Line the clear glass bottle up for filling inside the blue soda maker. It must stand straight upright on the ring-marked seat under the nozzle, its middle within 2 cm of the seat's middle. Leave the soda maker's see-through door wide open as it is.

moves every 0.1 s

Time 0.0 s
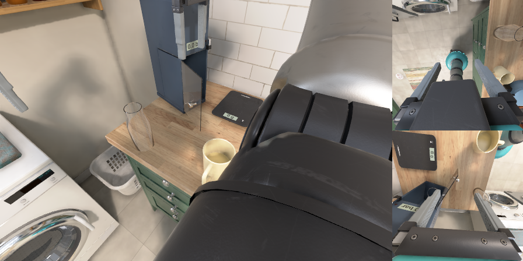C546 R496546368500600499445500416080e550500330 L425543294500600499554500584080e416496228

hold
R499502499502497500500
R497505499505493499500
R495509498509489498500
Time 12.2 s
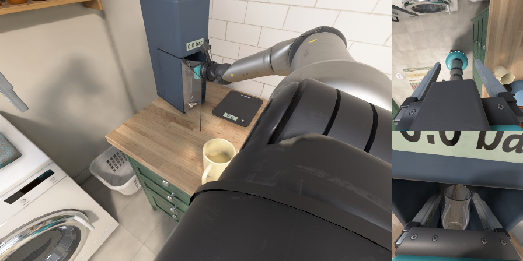C546 R482581423432521570572501569072e556533334 L425543294500600499554500584080e416496228

R520502478
R526501471
R530500469
R531500469
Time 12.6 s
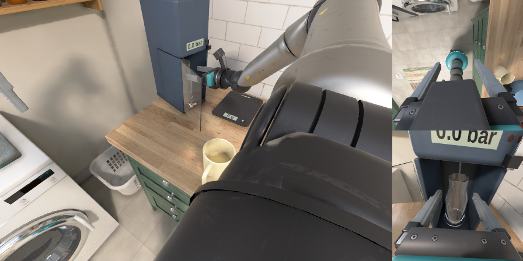C546 R495581410432521571572500569072e558518332 L425543294500600499554500584080e416496228

R528500471
R524500474500500500500
R519500479
R515500484
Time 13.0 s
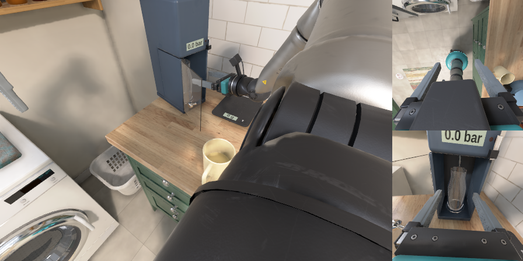C546 R505581400433521571573500569072e557508330 L425543294500600499554500584080e416496228

R509500491
hold
hold
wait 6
R500500499
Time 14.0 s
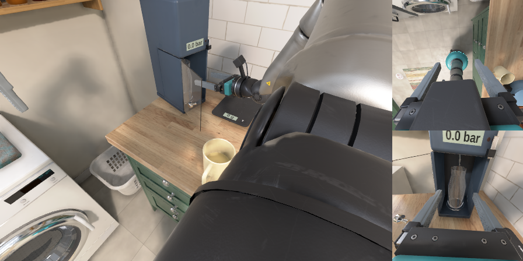C546 R506581398432521571572500569072e558507329 L425543294500600499554500584080e416496228

hold
R500500500
hold
hold
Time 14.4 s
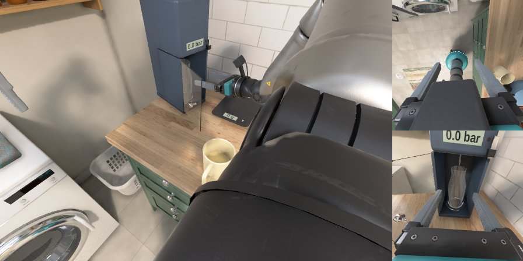C546 R506581398432521571572500569072e558507329 L425543294500600499554500584080e416496228

hold
hold
hold
hold
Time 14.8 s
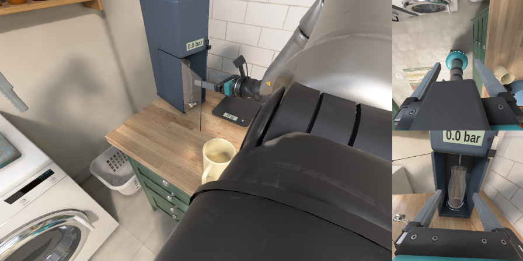C546 R506581398432521571572500569072e558507329 L425543294500600499554500584080e416496228

done
